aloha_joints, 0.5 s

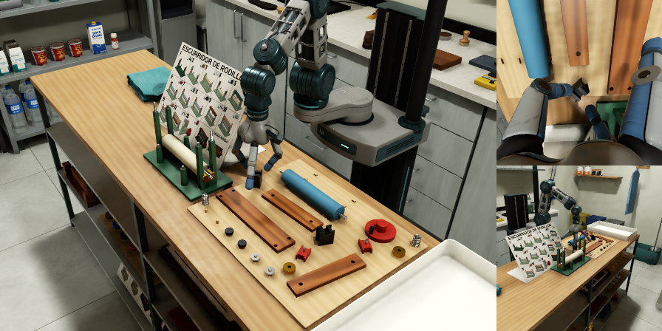R joints 11 -30 5 125 0 50 65, 507 60 84, 0 -1 -100, 69 -73 0, 40, tips 0 -29 157, 124 0 138, 0 29 157, -124 0 138. Torso joints 593. Base. Camera 1209 986 875, -48 -67 -56, -81 59 0
[0.196, -0.518, 0.084, 2.189, 0.008, 0.872, 1.127, 0.25, 0.000, -0.029, 0.157, 0.124, 0.000, 0.138, 0.000, 0.029, 0.157, -0.124, 0.000, 0.138, 0.593, 0.000, 0.000, 0.000]

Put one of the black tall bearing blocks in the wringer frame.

[0.199, -0.514, 0.129, 2.229, 0.000, 0.778, 1.136, 0.25, 0.000, -0.029, 0.157, 0.124, 0.000, 0.138, 0.000, 0.029, 0.157, -0.124, 0.000, 0.138, 0.593, 0.000, 0.000, 0.000]
